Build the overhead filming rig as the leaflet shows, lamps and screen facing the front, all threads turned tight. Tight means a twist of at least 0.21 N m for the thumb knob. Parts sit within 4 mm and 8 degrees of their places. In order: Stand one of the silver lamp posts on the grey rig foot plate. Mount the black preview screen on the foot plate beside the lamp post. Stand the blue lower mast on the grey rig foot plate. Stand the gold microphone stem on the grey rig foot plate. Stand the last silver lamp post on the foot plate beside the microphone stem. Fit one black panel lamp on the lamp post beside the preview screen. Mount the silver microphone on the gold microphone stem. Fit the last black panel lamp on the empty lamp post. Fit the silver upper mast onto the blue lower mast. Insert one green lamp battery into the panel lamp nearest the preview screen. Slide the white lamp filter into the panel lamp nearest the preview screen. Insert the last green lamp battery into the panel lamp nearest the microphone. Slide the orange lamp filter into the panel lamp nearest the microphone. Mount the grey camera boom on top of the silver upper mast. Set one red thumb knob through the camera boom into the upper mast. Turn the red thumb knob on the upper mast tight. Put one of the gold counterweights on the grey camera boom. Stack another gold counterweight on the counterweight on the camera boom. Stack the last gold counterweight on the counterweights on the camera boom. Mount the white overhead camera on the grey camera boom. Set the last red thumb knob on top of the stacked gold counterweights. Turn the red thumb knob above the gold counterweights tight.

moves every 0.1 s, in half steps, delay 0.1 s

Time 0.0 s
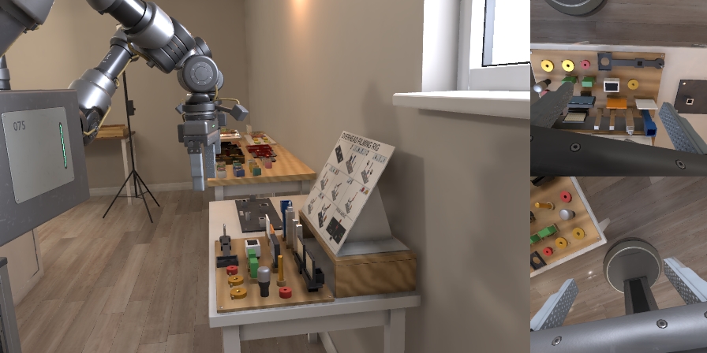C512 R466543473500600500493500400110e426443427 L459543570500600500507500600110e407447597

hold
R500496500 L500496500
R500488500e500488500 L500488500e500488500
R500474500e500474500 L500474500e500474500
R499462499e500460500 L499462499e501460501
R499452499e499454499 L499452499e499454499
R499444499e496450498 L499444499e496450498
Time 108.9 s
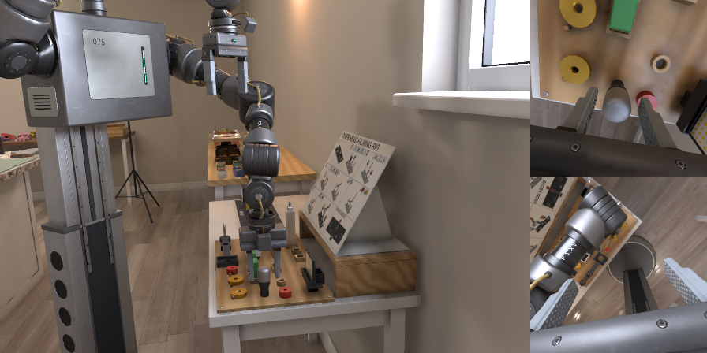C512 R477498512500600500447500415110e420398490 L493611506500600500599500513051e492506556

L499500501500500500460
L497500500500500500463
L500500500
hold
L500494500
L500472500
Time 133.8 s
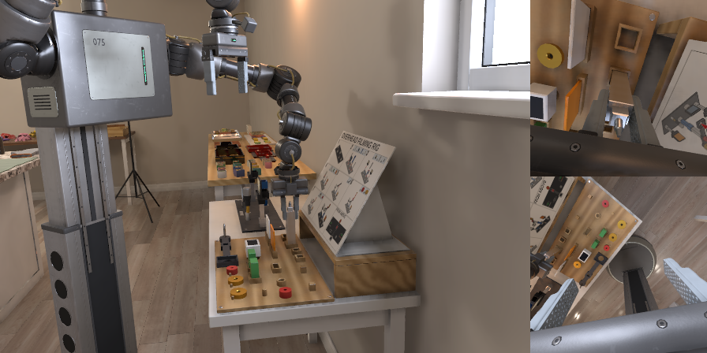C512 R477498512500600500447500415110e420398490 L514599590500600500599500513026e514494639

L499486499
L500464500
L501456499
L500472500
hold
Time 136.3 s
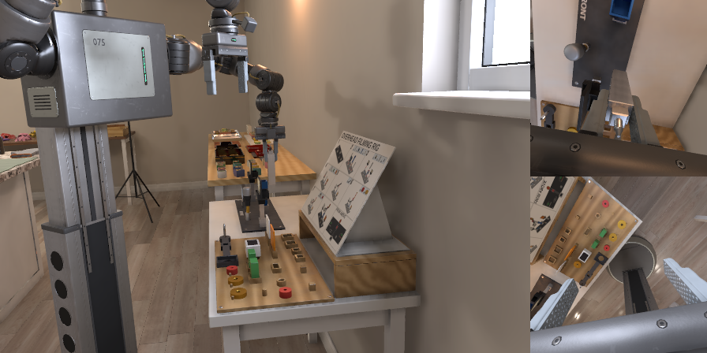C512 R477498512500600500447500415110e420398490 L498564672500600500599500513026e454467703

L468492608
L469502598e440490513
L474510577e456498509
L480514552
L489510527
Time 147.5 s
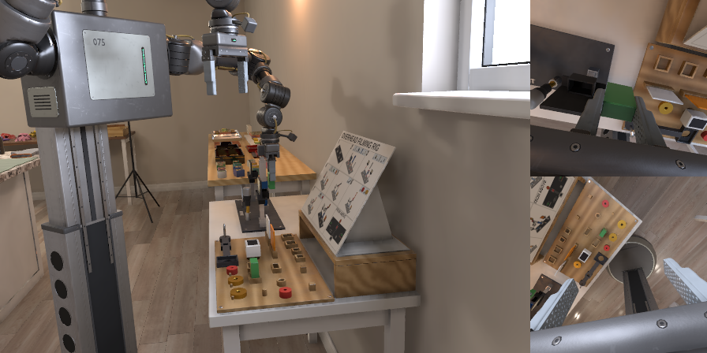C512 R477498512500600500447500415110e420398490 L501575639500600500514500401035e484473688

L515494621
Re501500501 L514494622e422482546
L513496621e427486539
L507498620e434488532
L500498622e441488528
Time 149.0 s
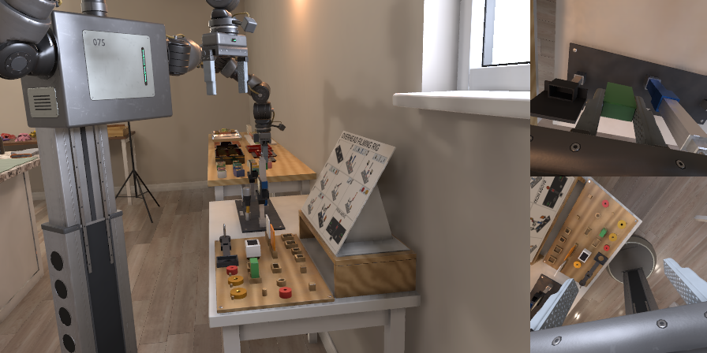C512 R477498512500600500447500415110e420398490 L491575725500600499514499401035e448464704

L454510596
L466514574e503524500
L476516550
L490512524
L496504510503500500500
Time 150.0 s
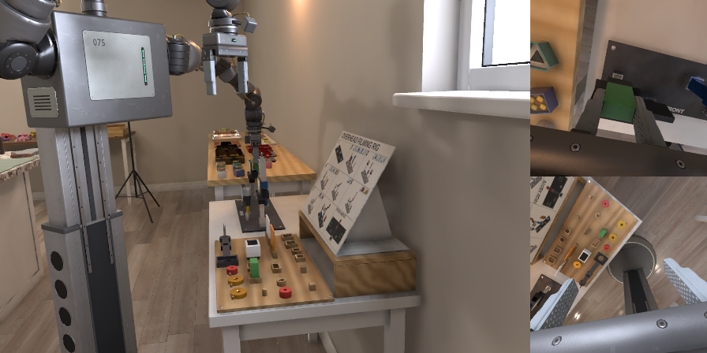C512 R477498512500600500447500415110e420398490 L483579742500600500514500401035e449468704

L492506494500502503500
L489506494500502503500
L492508497
L496510498
L499510499
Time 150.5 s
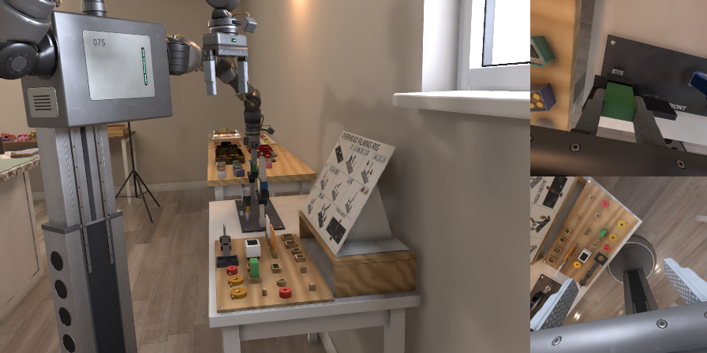C512 R477498512500600500447500415110e420398490 L481581741499600500513500401035e449469704

L500510500
L500512500
L501512499
L500512497
L500510497
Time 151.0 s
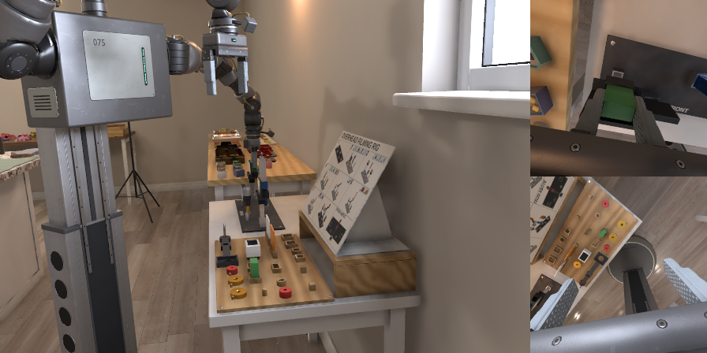C512 R477498512500600500447500415110e420398490 L481584741499600500513500401035e451471704

L499510501e499514499
L499510501e492520500
L499512501e489526500
L499508499
hold
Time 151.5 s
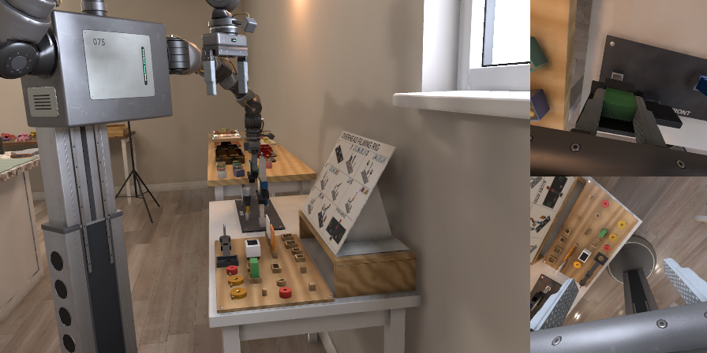C512 R477498512500600500447500415110e420398490 L481586741499600500513500401035e449476704

L499498499
hold
hold
hold
hold
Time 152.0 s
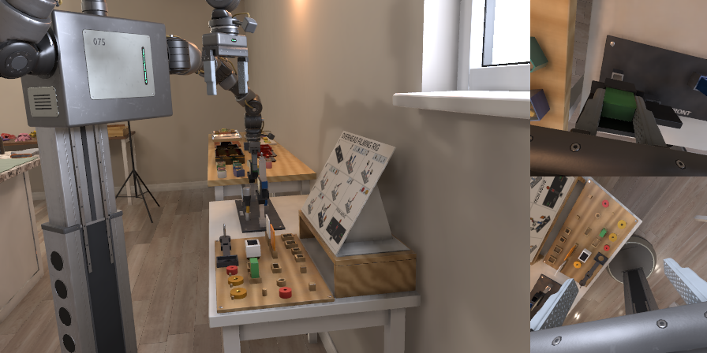C512 R477498512500600500447500415110e420398490 L481586741499600500513500401035e449476704

hold
L499500499500500500513
hold
hold
L500498500
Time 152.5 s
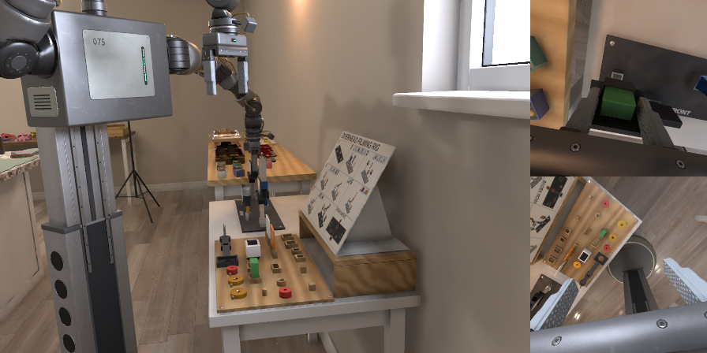C512 R477498512500600500447500415110e420398490 L481586741499600500513500401048e449476704

hold
hold
L500486500
L500460500
L500430494500498500500
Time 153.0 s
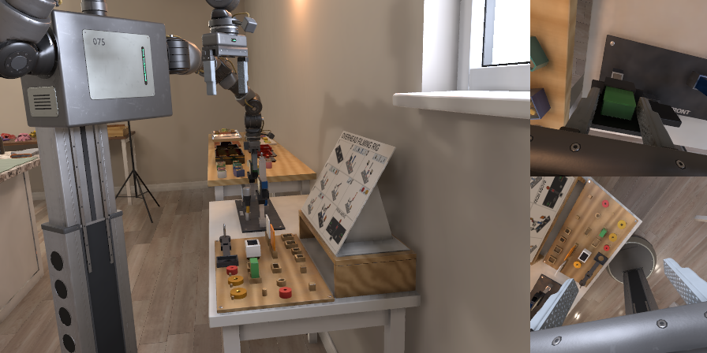C512 R477498512500600500447500415110e420398490 L481583741499600500513500401048e448473704

L505406485
L519404462500492500500
L539426430500482500500
L553458405500474500500
L561484390500468500500e503504500
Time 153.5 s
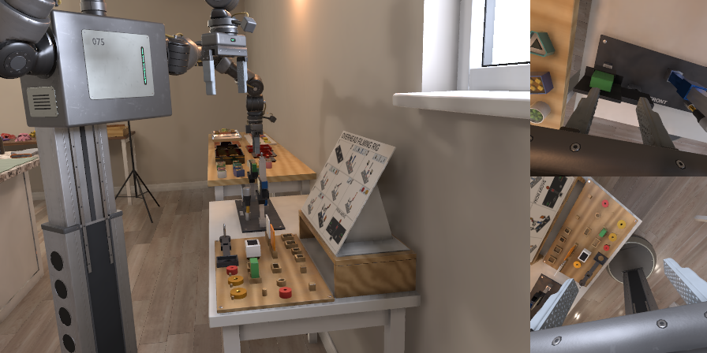C512 R477498512500600500447500415110e420398490 L487565729499600500523501403048e443460705

L561500390499466501500e516518499
L562508388499464499500
L557512388499462499500
L554514385500460500500
L548516382500460500500
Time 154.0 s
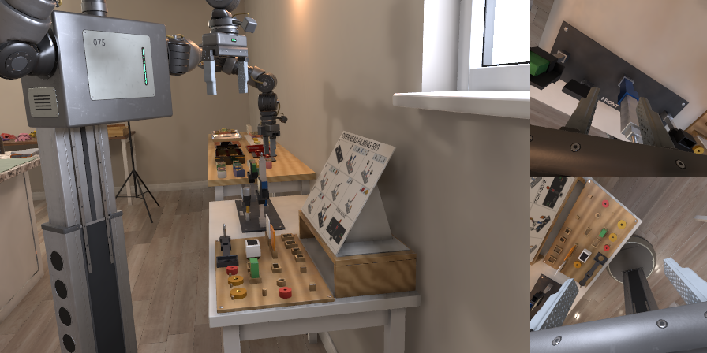C512 R477498512500600500447500415110e420398490 L501567703499600500552500414048e450465704

L544518381500458500500
L537520382499458499500
L528522382499458499500
L519524380500458500500
L509526379499456501500
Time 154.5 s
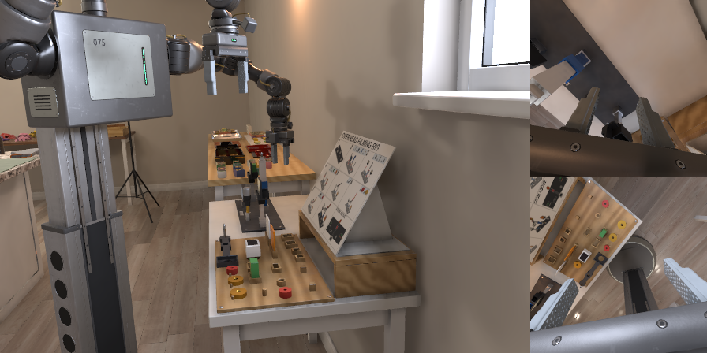C512 R477498512500600500447500415110e420398490 L510572674500600500578500437048e465469699

L502528377500456500500
L493530380500456500500
L487532379500458500500
L483534381499458499500
L477538383500458500500e584522431
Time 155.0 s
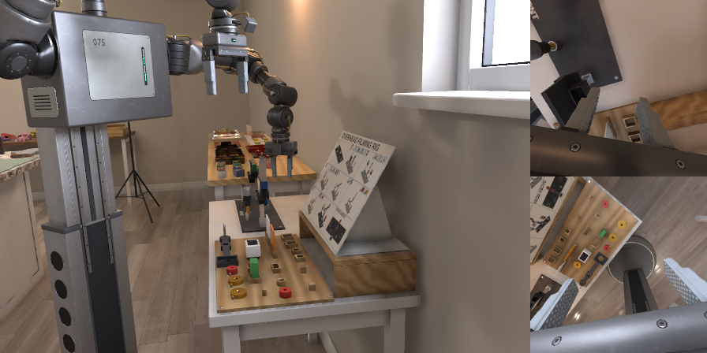C512 R477498512500600500447500415110e420398490 L509579645500600500595500468048e484474687

L473540385500460500500e584526420
L469542386500462500500e581532411
L463546389500464500500e574540407
L460546391500466500500e568546400
L462546396499468499500e559546400
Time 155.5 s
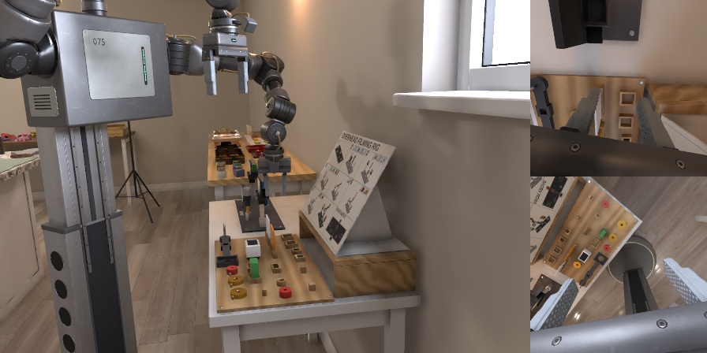C512 R477498512500600500447500415110e420398490 L501590617500600501600500499048e504482665

L464542410500474500500
L472534433500482500500
L483524456499488501500
L492512480
hold
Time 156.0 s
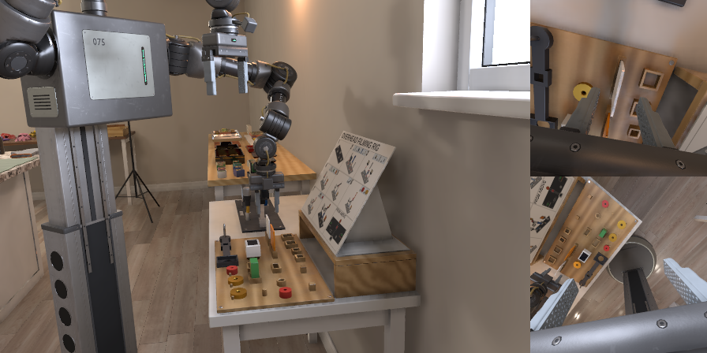C512 R477498512500600500447500415110e420398490 L496598602500600500599500514048e511491649

hold
hold
L499514499500502500500
L499530499
L499536501501502499500
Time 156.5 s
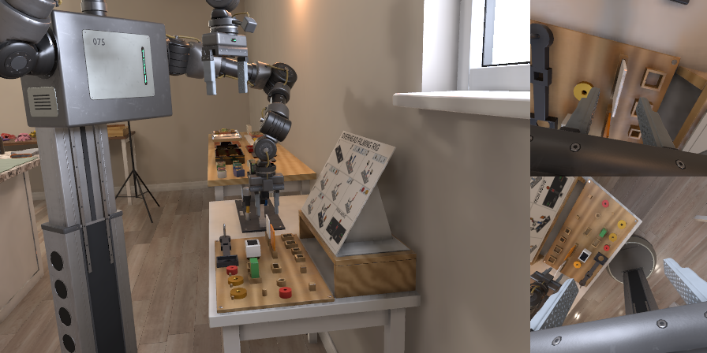C512 R477498512500600500447500415110e420398490 L495600602500600500599500513048e510492648

L501530501
L500518500
hold
hold
hold
L500500500500500500460
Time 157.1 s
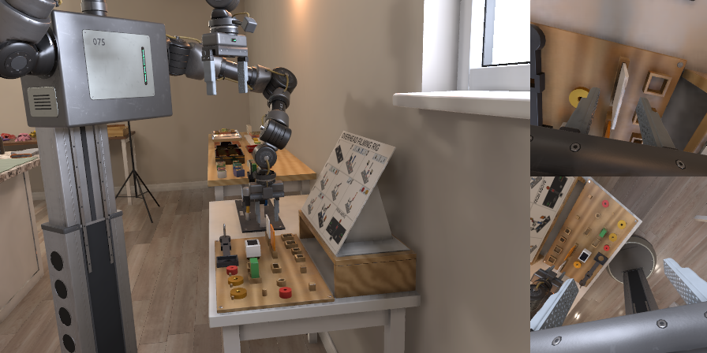C512 R477498512500600500447500415110e420398490 L495605602500600501599500513048e510495647

L500500500500500500460
L500500500500500500460
L500500500500500500466
hold
hold
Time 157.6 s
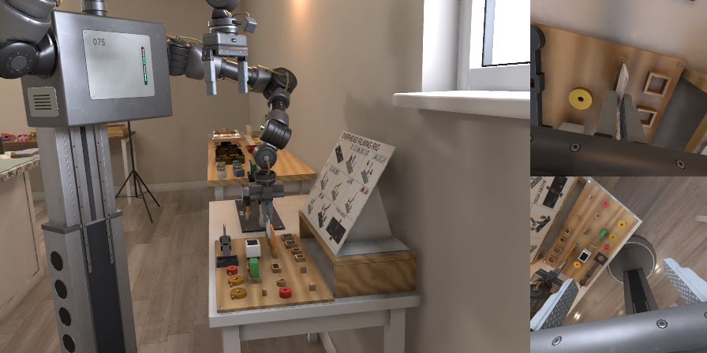C512 R477498512500600500447500415110e420398490 L495605602500600501599500513003e510495647

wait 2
L500482500
L500452500
L500442500
L500462500
hold
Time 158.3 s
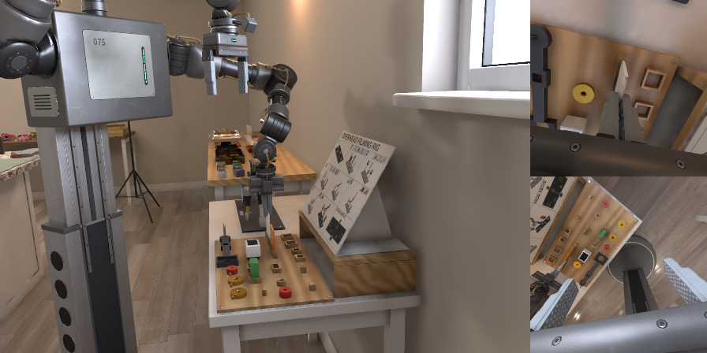C512 R477498512500600500447500415110e420398490 L496597602500600501599499513003e510490650

hold
L500500500
L497498503
L487484518
L475472538
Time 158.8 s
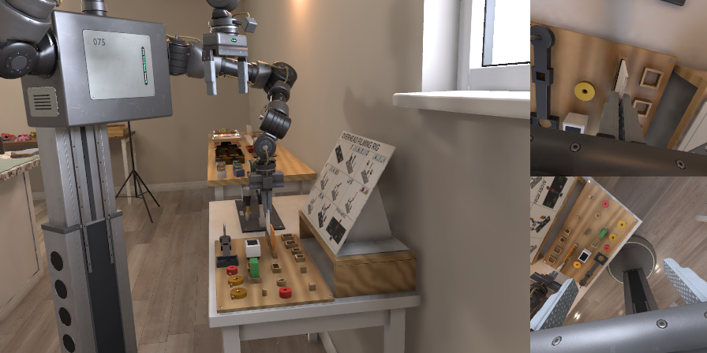C512 R477498512500600500447500415110e420398490 L495596602500600501599500513003e510490651

L459472567e471474571
L447480589e455476589
L439488602e441476603
L439492605e428476607
L439494605e418472603
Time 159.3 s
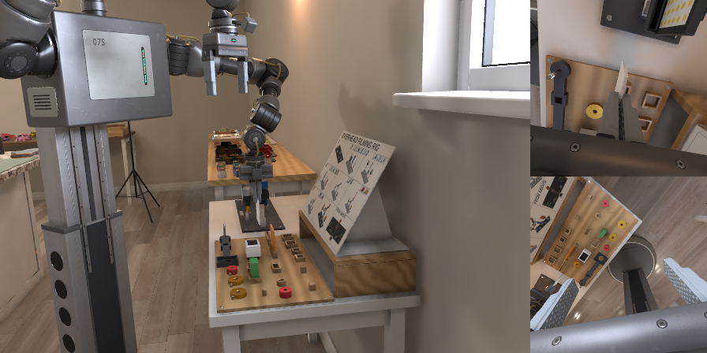C512 R477498512500600500447500415110e420398490 L484591621500600501599499513003e498484671

L444494606e410462602
L446490606499500501500
L452484609
L459476611
L465472611
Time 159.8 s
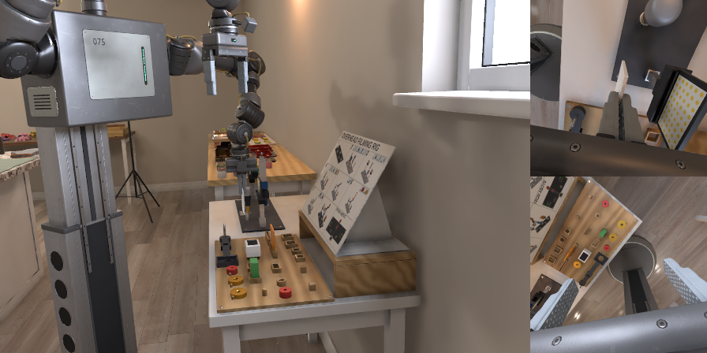C512 R477498512500600500447500415110e420398490 L471588647500600500599500513003e474472694

L472466610
L477460610
L487454609
L490454612
L496456612
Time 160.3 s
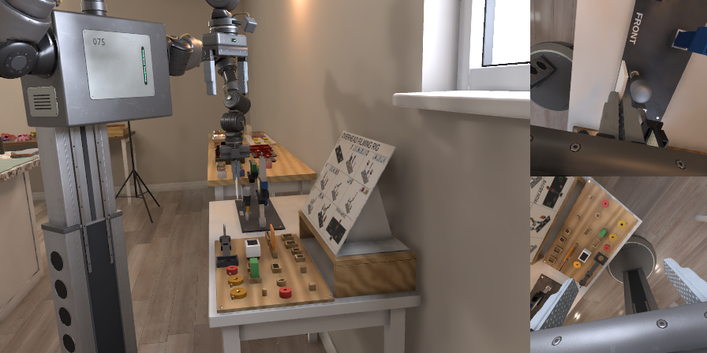C512 R477498512500600500447500415110e420398490 L465579674500600500599500513003e449454703

L500460613
L504464615
L507470615
L511476616
L515484618
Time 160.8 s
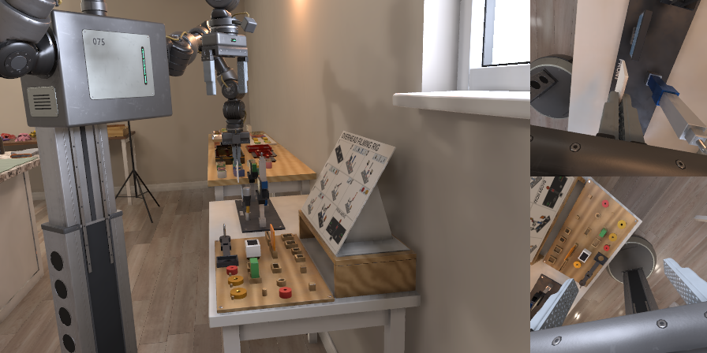C512 R477498512500600500447500415110e420398490 L466570702500600500599501513003e439444703

L518490618e504510502
L520496616
L520500614
L521504607
L516508584e524542505
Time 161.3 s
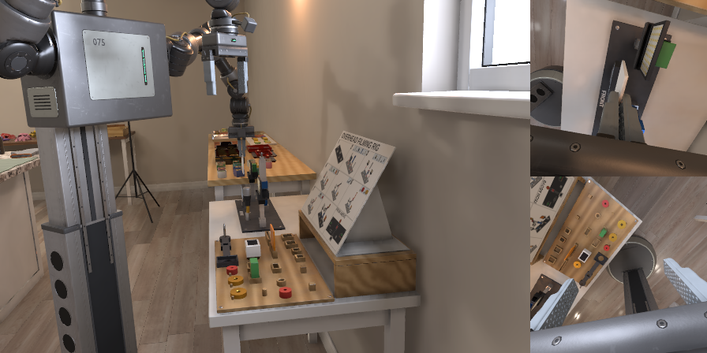C512 R477498512500600500447500415110e420398490 L470569730500600499599501513003e443449704

L513512557e515538505
L503508530
L500504511
hold
L500498497
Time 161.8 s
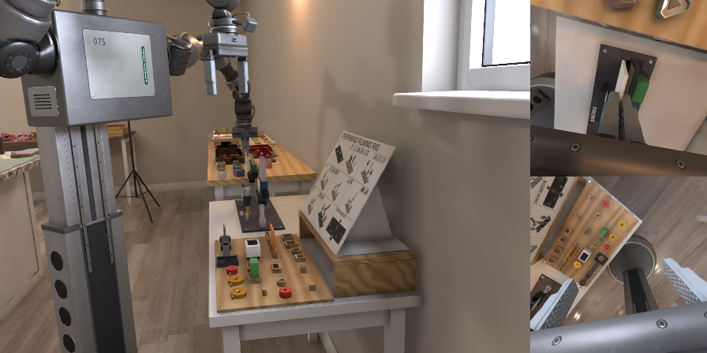C512 R477498512500600500447500415110e420398490 L472571741500600500599500513003e445454704

hold
L503500500
L507502499
L510504499
L511504497
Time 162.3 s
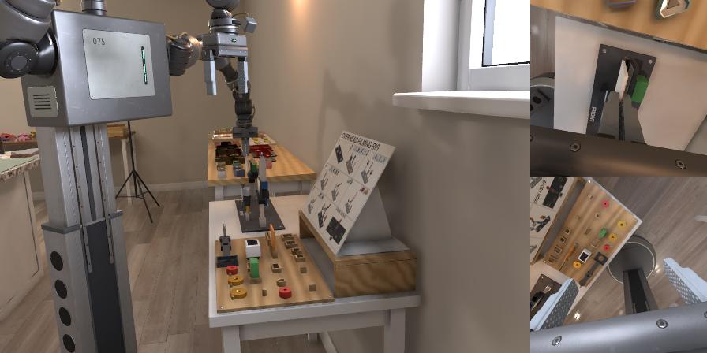C512 R477498512500600500447500415110e420398490 L473571740500600500599500513003e446454704

L508506500
L506508500
L500510500
L500512500
L500512500
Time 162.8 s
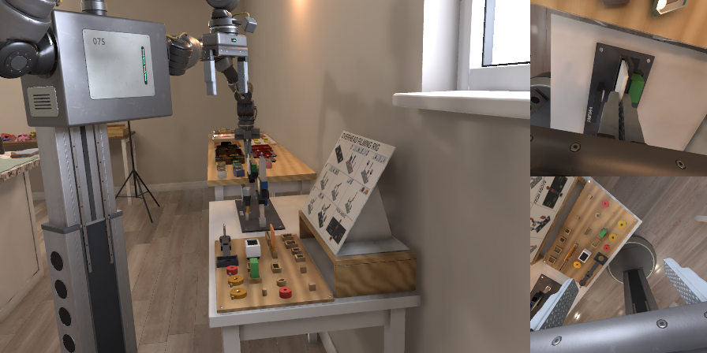C512 R477498512500600500447500415110e420398490 L474573740500600500599500513003e447457704

L499512499
L500514497
L500516500
L500518500500500500500
L500518500
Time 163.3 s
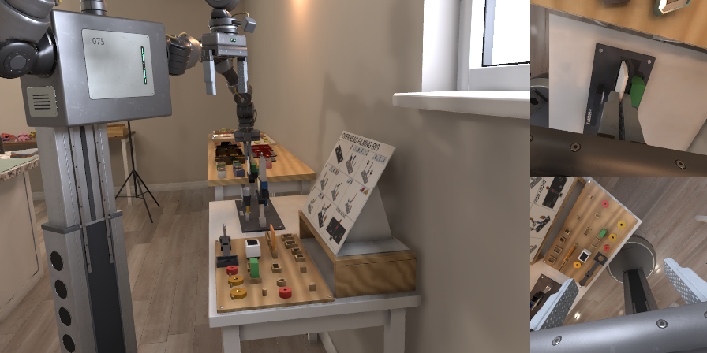C512 R477498512500600500447500415110e420398490 L474575740500600500599500513003e448459704

hold
L501506499
L501504499
L501500499
hold
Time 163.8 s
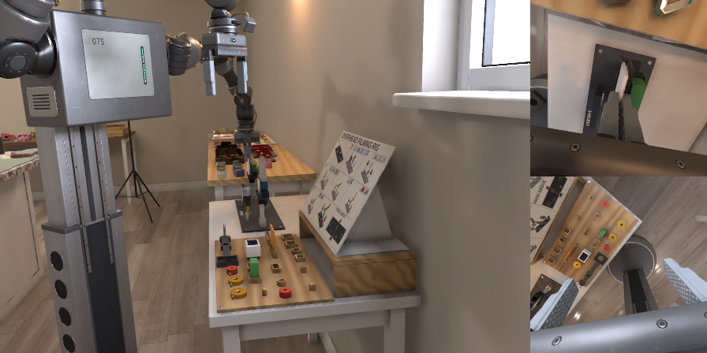C512 R477498512500600500447500415110e420398490 L474576740500600501599500513003e448459704

hold
hold
L501500499500500500540
L501500499500500500540
L500500500500500500540
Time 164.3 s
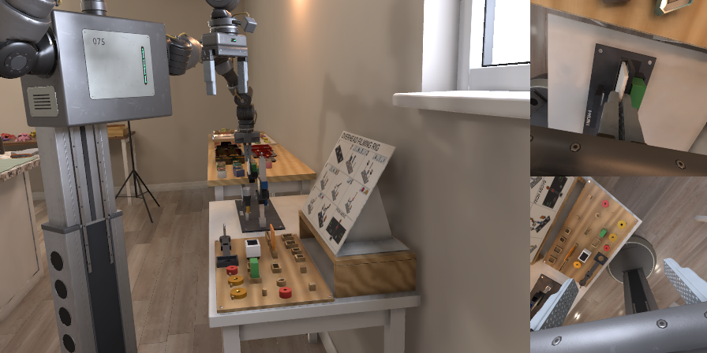C512 R477498512500600500447500415110e420398490 L474576740500600501599500513003e448459704

L500500500500500500540
L499500501500500500535
hold
L499498499
hold
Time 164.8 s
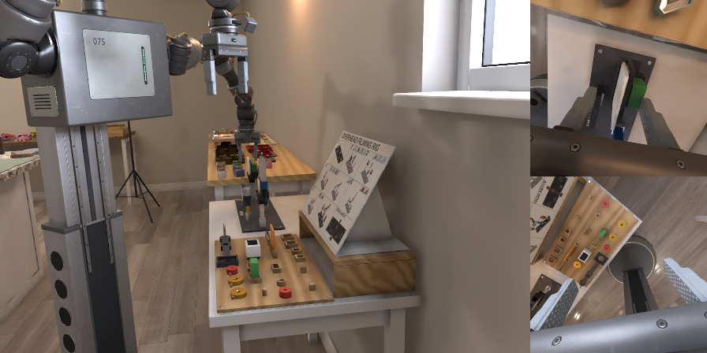C512 R477498512500600500447500415110e420398490 L474576740500600501599500513056e448459704

hold
hold
hold
L500482494
L503458486
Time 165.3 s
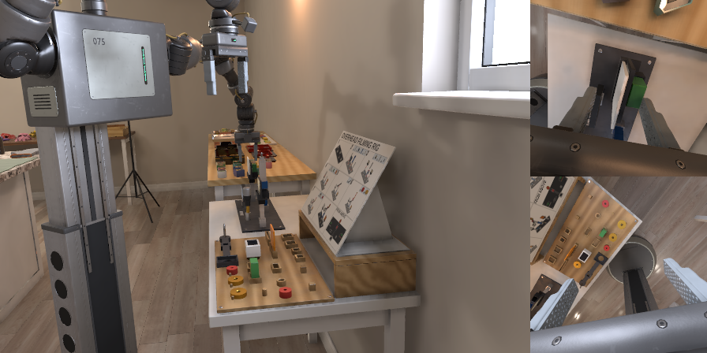C512 R477498512500600500447500415110e420398490 L474576740500600501599500513056e448458704

L511440462500504500500
L522436430500510500500
L531440402499516499500
L534448391499520499500
L535456386500522500500
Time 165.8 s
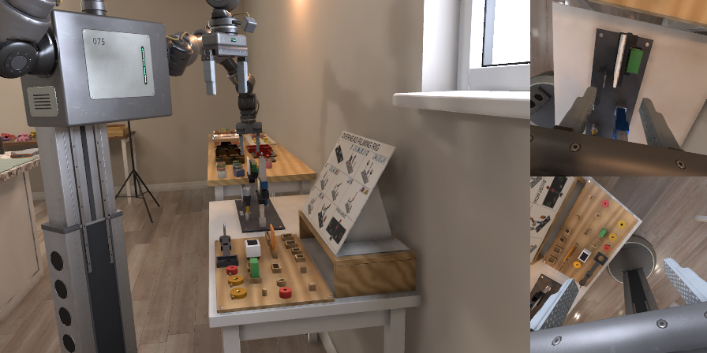C512 R477498512500600500447500415110e420398490 L479563726500600501600500506056e444443702

L535462386499522501500e502470490
L534468385499522501500
L531476382497524500500
L527486378500526500500
L524496375500526500500
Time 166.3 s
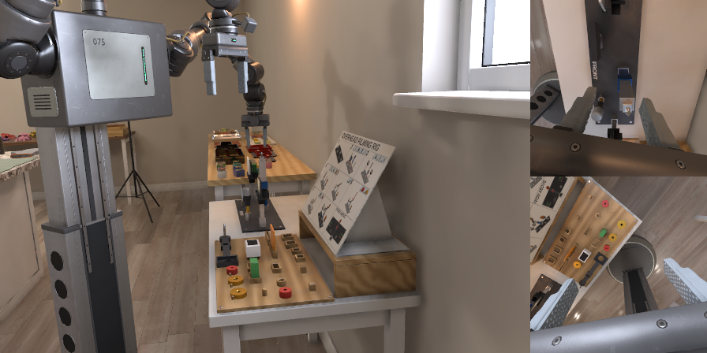C512 R477498512500600500447500415110e420398490 L487554698500600501599500486056e447438700

L520506376500526500500
L516512377497526500500
L513518377497528500500
L512524379499528501500
L509528379500528500500
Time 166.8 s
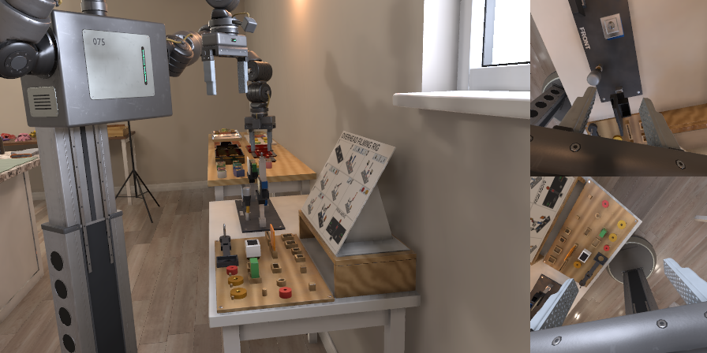C512 R477498512500600500447500415110e420398490 L492557668500600500593500464056e461447698

L507534377500528500500
L506538378500530500500
L506540381500530500500
L502542383500528500500
L500544381500528500500
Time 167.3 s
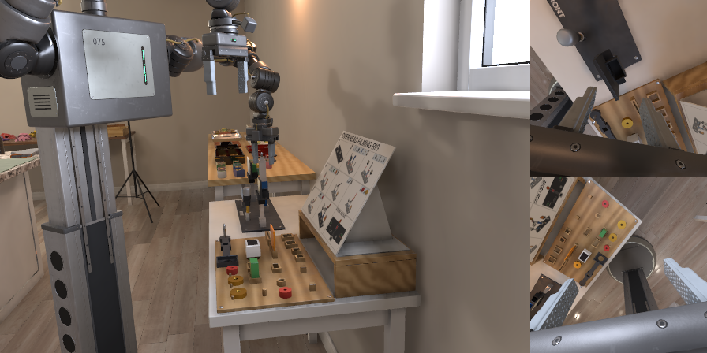C512 R477498512500600500447500415110e420398490 L494565639500600500582500443056e482472689

L499546383500528500500e583612413
L499546383500530500500e582594397
L500546384500530500500e578572390
L497546381500530500500e575556379
L496546382500528500500e571538372
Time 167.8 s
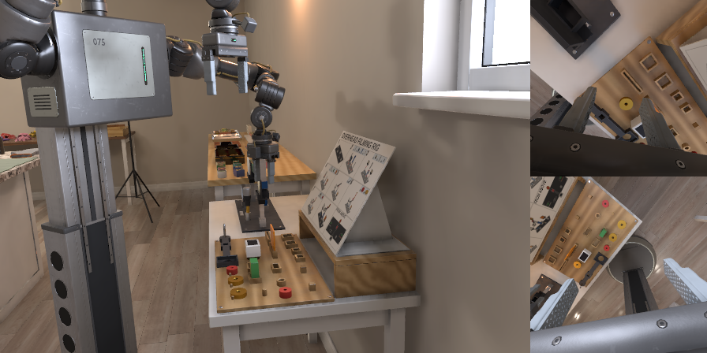C512 R477498512500600500447500415110e420398490 L494577610500600500565500424056e501494664

L496544382500526500500e564524367
L496542385500526500500e557512363
L493540382499528499500e547504355
L493540382499528499500e538500357
L492540381500526500500e522510360
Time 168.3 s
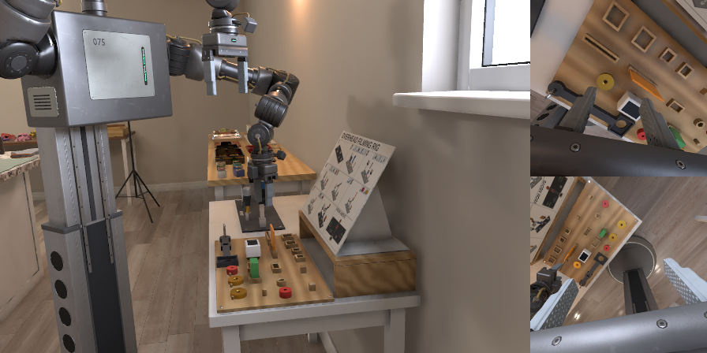C512 R477498512500600500447500415110e420398490 L493587582500600500546500411056e515497630

L490538382500524500500e506522370
L487536382500524500500
L485534382499524499500
L482534379499522499500
L482532382499520501500
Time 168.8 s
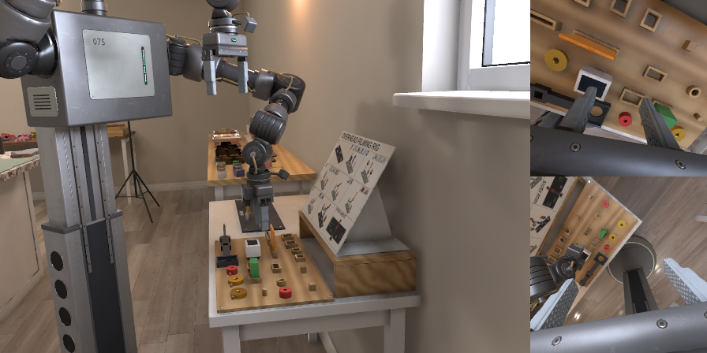C512 R477498512500600500447500415110e420398490 L490597553500600500527500404056e513503600

L482532385499520501500
L484532405500516500500
L486530430499512499500
L493522460
hold
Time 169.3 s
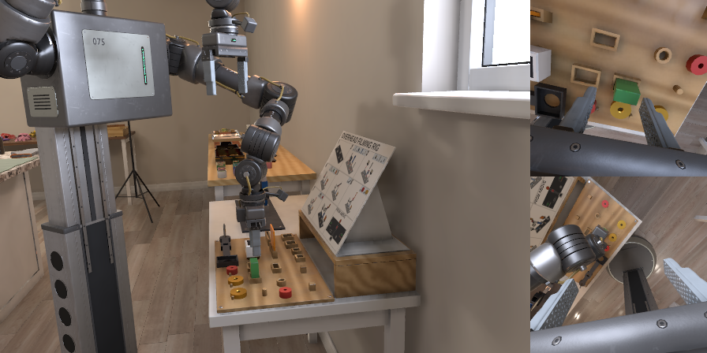C512 R477498511500600500447500415110e420398490 L487604530500600500514500401056e506508580

L501502499
hold
hold
L500520500501500499500
L500540500
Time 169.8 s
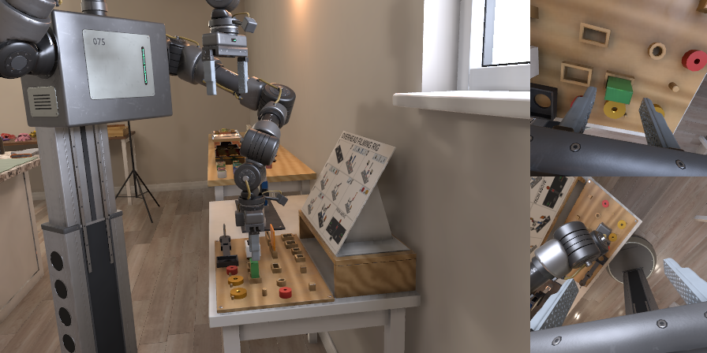C512 R477498512500600500447500415110e420398490 L487605529500600500513500401056e505509580

L497550500
L500542500
L500526500
hold
hold
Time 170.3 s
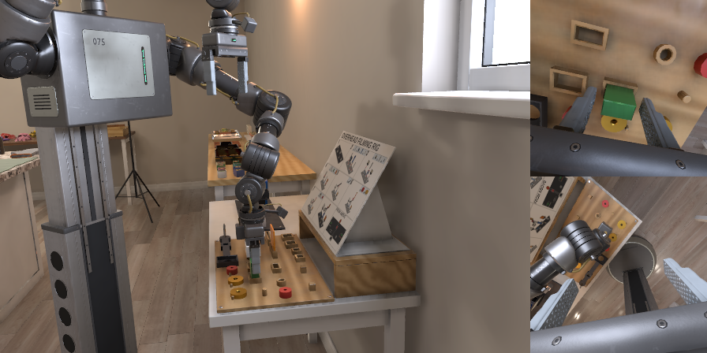C512 R477498512500600500447500415110e420398490 L487615529500600500513500401056e502514579

hold
L500500500500500500460
L500500500500500500460
L500500500500500500460
L500498500500500500461
